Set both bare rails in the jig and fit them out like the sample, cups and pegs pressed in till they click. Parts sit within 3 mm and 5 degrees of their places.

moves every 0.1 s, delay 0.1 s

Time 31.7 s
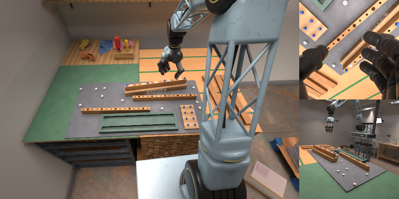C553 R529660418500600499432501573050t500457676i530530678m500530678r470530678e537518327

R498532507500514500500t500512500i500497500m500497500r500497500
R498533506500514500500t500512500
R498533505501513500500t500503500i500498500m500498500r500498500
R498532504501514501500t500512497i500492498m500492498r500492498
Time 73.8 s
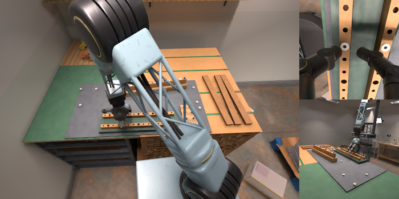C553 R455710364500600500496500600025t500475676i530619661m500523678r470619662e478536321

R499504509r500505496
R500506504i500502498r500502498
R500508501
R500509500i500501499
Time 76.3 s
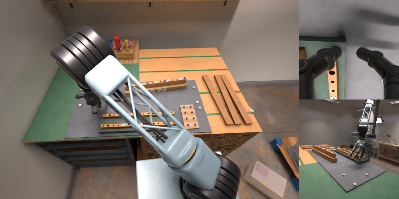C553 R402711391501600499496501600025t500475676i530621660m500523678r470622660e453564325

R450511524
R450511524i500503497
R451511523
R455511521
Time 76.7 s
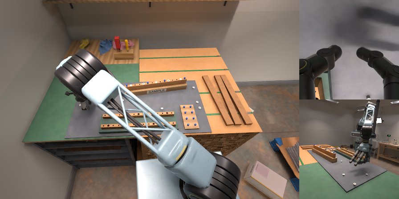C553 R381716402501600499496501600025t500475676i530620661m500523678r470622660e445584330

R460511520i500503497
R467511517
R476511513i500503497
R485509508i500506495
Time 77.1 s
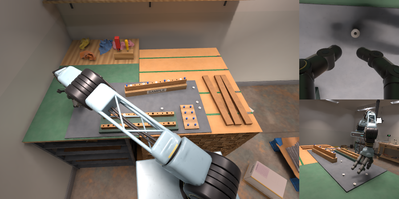C553 R367720408501600500496500600025t500475676i530618663m500523678r470622660e442605335

hold
Ri500507493
Ri500503497
Ri500502498
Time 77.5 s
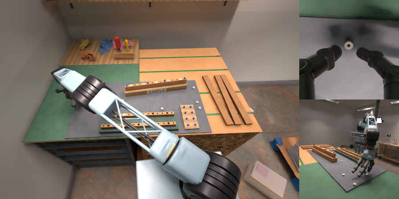C553 R365721409500600500496500600025t500475676i530622659m500523678r470622660e442608336

R500503500i500504496
R499508500
R500512500i500504496
R500512500i500503497
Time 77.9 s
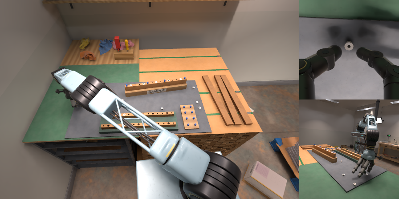C553 R365724409500600500496500600025t500475676i530622659m500523678r470622660e442611336

R500509500t500504500m500497500r500503497
R500506500t500506500m500496500
Ri500503497m500496500
Rt500506500m500496500
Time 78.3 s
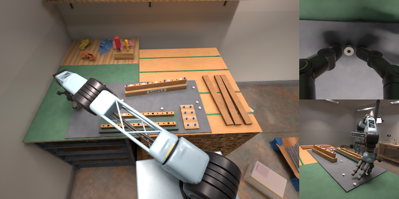C553 R365727409500600500496500600017t500479676i530621660m500520678r470621660e442613336

Rt500506499m500496500
R501501501t500506499m500495500
Rt500503499i500503497m500497499r500503497
R503498499i500500499m500495498r500500499
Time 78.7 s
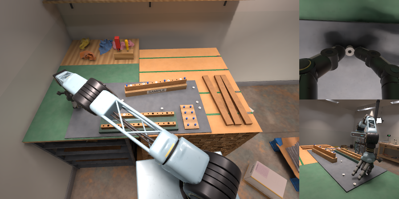C553 R365727409500600500496500600013t500482676i530621661m500519679r470621661e442613336

R507493495i500499501r500499501
R514487489i500499501r500499501
R523484482m500496498
R529483477i500499500r500499500
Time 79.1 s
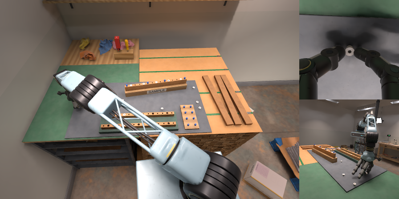C553 R369724406500600500496500600013t500481676i530618663m500518678r470618663e443599333

R535483473
R539483470e510445480
R542483468i500495503r500495504e512448480
R542484468e514452481
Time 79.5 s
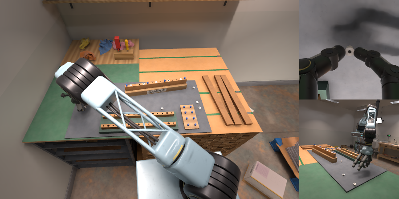C553 R386716393499600501496499600013t500481676i530615664m500518678r470616664e447575325

R542484468e516455483
R542485468i500497502r500499501e517459483
R542485468e518462484
R542486468i500499501r500502498e519464484
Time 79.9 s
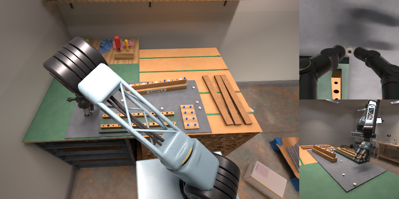C553 R402711381499600501496499600013t500481676i530611667m500518678r470612667e454557318

R543488468e519467485
R543491467
R542496468r500498501
R540502469
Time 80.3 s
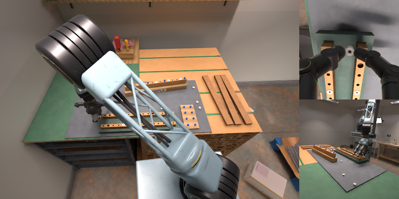C553 R422706365499600501496499600013t500481676i530611668m500518678r470613666e463543312

R530509478
R517513488
R506511496
hold
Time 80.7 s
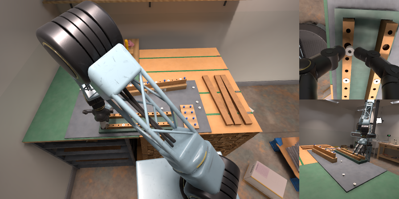C553 R430710359500600500496500600013t500481676i530610668m500518678r470611667e465542312

hold
hold
hold
hold
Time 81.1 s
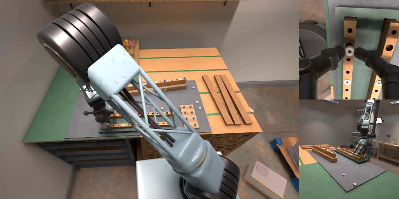C553 R430711359500600500496500600013t500481676i530610668m500518678r470611667e465542312

hold
R501502499
R501504499
R500505499
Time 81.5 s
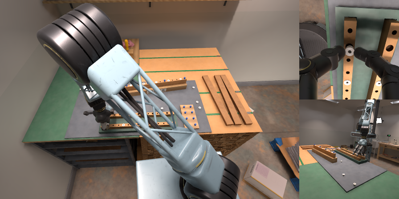C553 R430711359500600500496500600013t500481676i530610668m500518678r470611667e464542312

R500503499
R500503500
R500503500
hold
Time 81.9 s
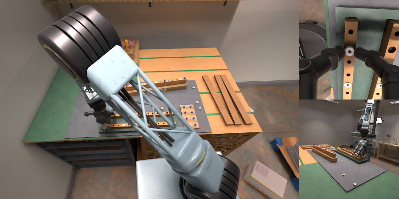C553 R430713358500600500496500600013t500481676i530610668m500518678r470611667e464543313

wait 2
Rt500501499m500498499
R500501500t500501500m500499500
R500502500t500499500m500501500
hold
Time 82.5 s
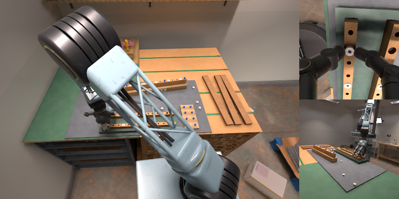C553 R430713358500600500496500600014t500481676i530610668m500519678r470611667e464544313

Rt500499500m500501500
Rt500498500m500501500
R500495502t500496500m500504500
R500490505t500496500i500502499r500502499
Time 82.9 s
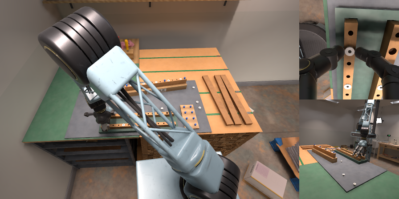C553 R430714358500600500496500600017t500479676i530610668m500520678r470611667e464543313

R500490512t500496500i500508495r500507495
R500494517i500510492m500501500r500510493
R500500516i500509492r500509493
R499503510t500499499m500499500r500507494
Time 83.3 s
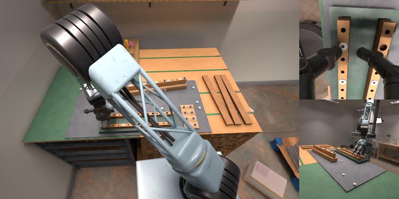C553 R430710364500600500496500600025t500475677i530618663m500523678r470619662e465543315

R500506504i500509492
R500509501r500504496
R500510500i500508493
R500511500i500503497
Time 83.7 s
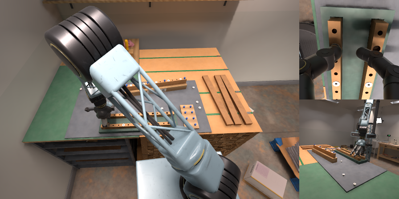C553 R429713366500600499496501600023t500476675i530624658m500523678r470621660e464545317

Rr500505496
Rt500498502
R500509501t500498503
Rr500501499
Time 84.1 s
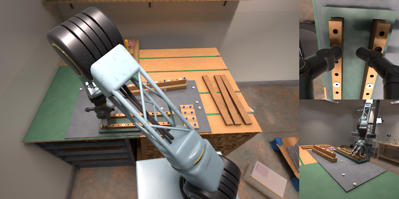C553 R429713366500600498496502600023t500476674i530625657m500522678r470624657e464545318

R500508501t500497503
R500504501t500497503
R500498502t500496503
R498492503502501501500
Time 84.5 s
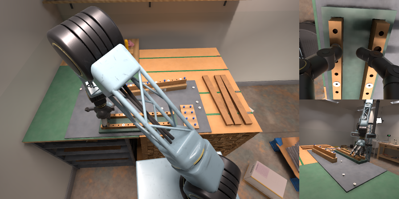C553 R430712366500600498496502600024t500475676i530625657m500522678r470625657e465545317

R495486506502502502500
R485483517502504503500t500501499
R474485529501505504500
R468492537501506505500
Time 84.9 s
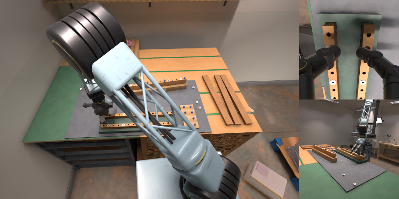C553 R423706373496600501501499600025t500474677i530625657m500522678r470625657e466544317

R466499540501507506500t500501499
R466503539502507506500
R466504539502507506500
R466506539502507506500
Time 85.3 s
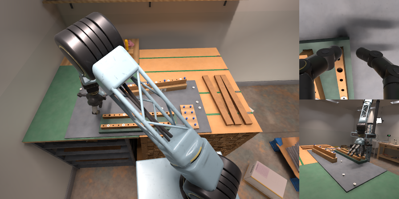C553 R407707391488599503512498599024t500475676i530625657m500522678r470625657e463552325

R466507540501506507500e490528518
R466508539502506507500e490529518
R466508539502507506500
R466508539502507506500
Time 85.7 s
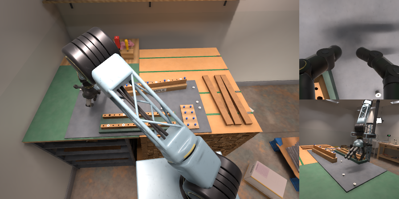C553 R392710408481598506522498598024t500475676i530625657m500522678r470625657e458565332

R467509540502507507500
R467509539502507507500
R466508539502507507500
R466508539502507507500
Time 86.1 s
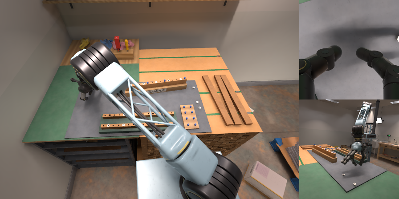C553 R378713424474596510531498595024t500475676i530625657m500522678r470625657e455581340

R467509539502507507500
R468509538502507506500
R469509537502507506500
R473509532502506506500
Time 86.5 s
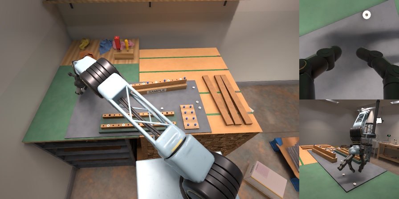C553 R364717440468594515540499591024t500475676i530625657m500522678r470625657e452602346

R478509527502505505500
R481508523502504505500
R484508518502503504500
R489509514501503503500
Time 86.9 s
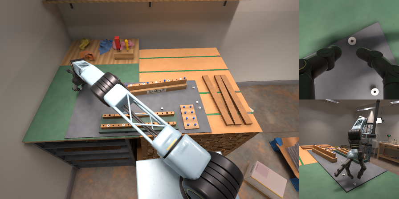C553 R357720448465592517545500590024t500475676i530625657m500522678r470625657e454623351

R494506508
hold
hold
hold
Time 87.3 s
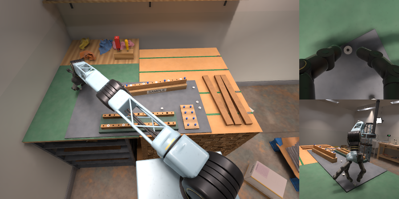C553 R355721450464592518546500589024t500475676i530625657m500522678r470625657e455631353

hold
hold
R499506500
R498512499
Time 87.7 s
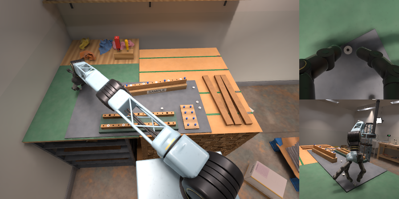C553 R355722450464591519546500589024t500475676i530625657m500522678r470625657e455632353

R499516499
R499511500500500501500t500502500m500499500
R501507500t500505500m500496500
R501504501
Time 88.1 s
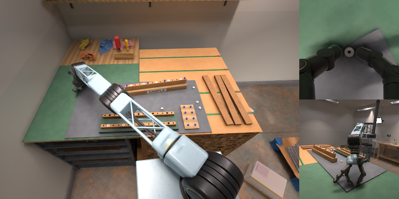C553 R355727449463591518546500589020t500477676i530625657m500521678r470625657e456639353

Rt500505500m500496500
Rt500505500m500496500
Rt500505500m500496500
Rt500506500m500499500
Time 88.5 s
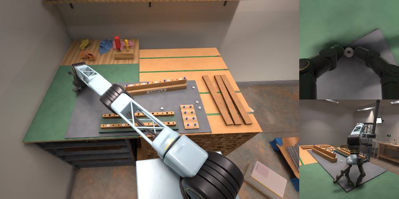C553 R355727450463591518546501589014t500480677i530625657m500517678r470625657e456640354

R501501500t500502499i500498502m500498499r500498502
R503496498i500496504r500497503
R506490496501499499500i500495504
R509486492501497500500
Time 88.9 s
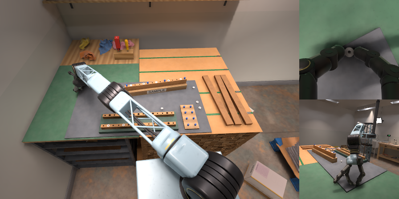C553 R357725448463591518545500589014t500480676i530621661m500518678r470622659e455630352

R513487487500497500500
R516490484500497499500i500498501r500499501
R516490484500497499500
R519490482500496499500
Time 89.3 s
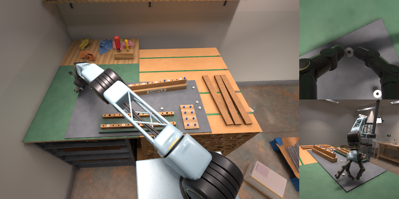C553 R363721442462591517541500591014t500480676i530618662m500518678r470621660e454609350

R525490478499495500500
R530489473499494500500e512449495
R535489469500493499500e516448495
R537489465500493499500
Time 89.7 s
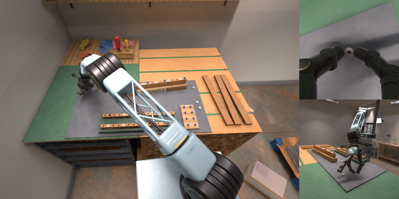C553 R376716430461591514532499595014t500480676i530618662m500518678r470621660e459587348

R540490465499492499500
R540491465499492499500
R540492465499492499500
R539492464498492499500
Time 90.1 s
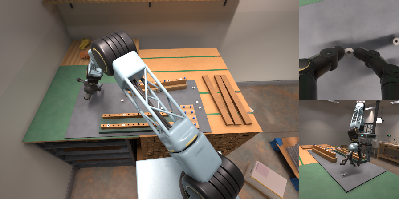C553 R392713414460591510522499598014t500480676i530618662m500518678r470621660e472568349

R540491465498492500500
R540491465499492500500
R540492465499492499500
R540493465499492499500
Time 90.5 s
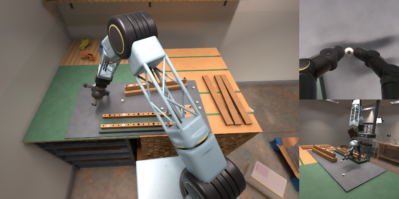C553 R406710401459591506512499599014t500480676i530618662m500518678r470621660e487555350

R540495465498492500500
R540496465498493500500
R538499467499493500500
R534502469499493499500
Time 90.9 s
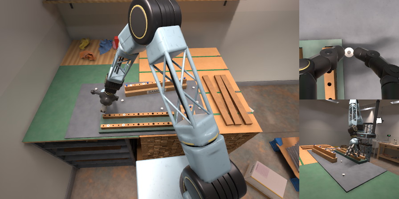C553 R425708384459591501500499600014t500480676i530618662m500518678r470621660e504547353

R526507478499495499500
R515509488499496500500
R506508495
hold
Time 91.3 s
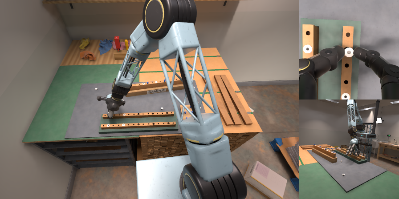C553 R430711379459591499495499600014t500480676i530618662m500518678r470621660e511547356

hold
hold
hold
hold
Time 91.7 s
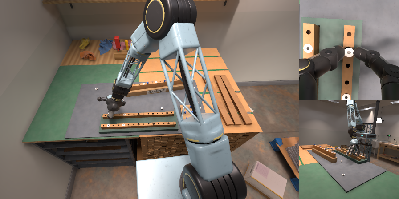C553 R430711379459591498495500600014t500480676i530618662m500518678r470621660e510548356

hold
R499500499
R498501498
R498502499
R499503500
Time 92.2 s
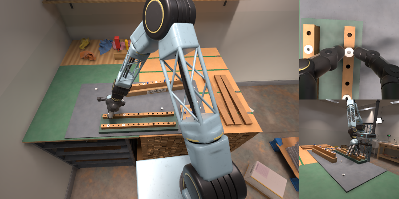C553 R430711378459591498495500600014t500480676i530618662m500518678r470621660e510548356

R500503500
R501503500
R501503500
R500503500
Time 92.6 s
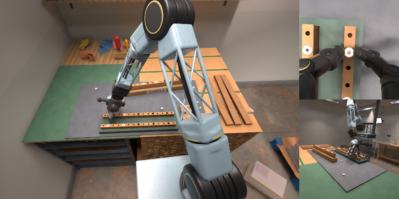C553 R430713378459591498495500600014t500480676i530618662m500518678r470621660e510549357

hold
hold
hold
R501501500t500501500
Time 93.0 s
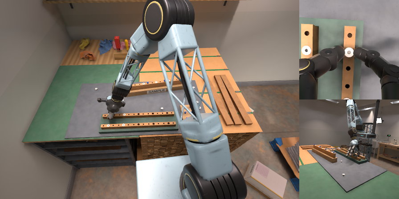C553 R430713378459591498495500600014t500480676i530618662m500518678r470621660e510549357

Rt500501500m500499500
R500501500t500499500m500501500
R500501500
Rt500499500m500501500
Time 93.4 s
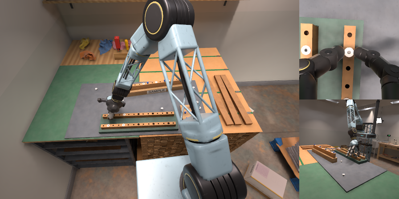C553 R430714378459591498495500600016t500479676i530618662m500519678r470621660e510550358

R500501500t500498500m500501500
R500500500500500496500t500496500m500503500
R499499500500500493500t500496500i500501499m500504500r500501499
R497497499501500491500i500504497r500502498e458488469
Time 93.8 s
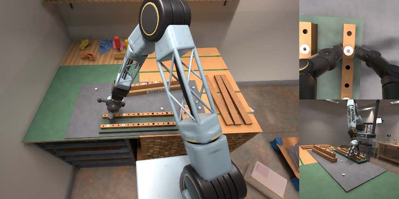C553 R430714378463593498495500600021t500477676i530618662m500521678r470621660e503548353

R498497500501500490500i500505496r500503498
R499497501501500489500r500504497e457493467
R498497500501499488500i500504497
R498497501501499487500e461499469
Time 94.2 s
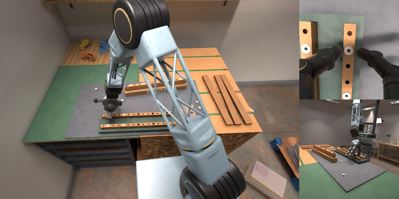C553 R430713379477597498495500600024t500475676i530623658m500523678r470624657e487545341

R498496500501500485500e461502469
R498496501501500483500e460506469
R497496506501500485500e468508477
R497496513r500502498
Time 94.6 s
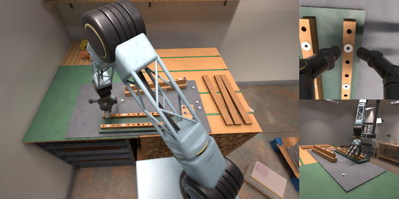C553 R429711380497600499495501600024t500475676i530625657m500523678r470623658e474547331

R499498517
R500501513
R499505506
R498508502
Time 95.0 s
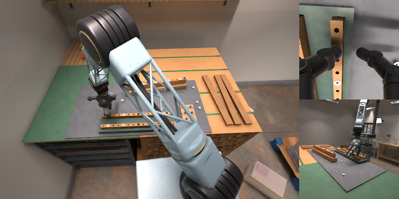C553 R429712385500600499495501600024t500475676i530625657m500523678r470623659e472550333

R500509501
R500512501
R499513500
hold
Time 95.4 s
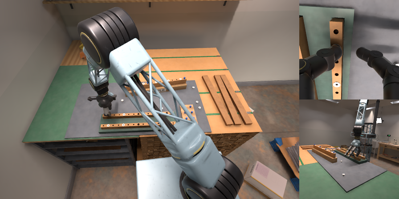C553 R428713385500600498495502600023t500476675i530625657m500523678r470623659e471551334

R500512501
Rt500498502
hold
R500508501t500498502
R500502501
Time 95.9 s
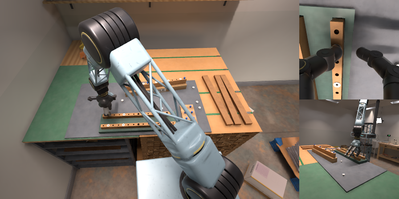C553 R428713385500600497495503600023t500476675i530625657m500523678r470623659e472551334

R499496503t500498502
R496491506502501500500t500498502
R490489515502503501500t500500501
R482492528501505502500t500501499
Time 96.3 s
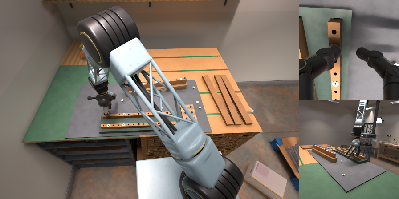C553 R427710387500600499496501600026t500474677i530625657m500523678r470623659e472550333

R476497538501506502500
R473502543500506502500
R472504543500506502500
R473506543501507502500
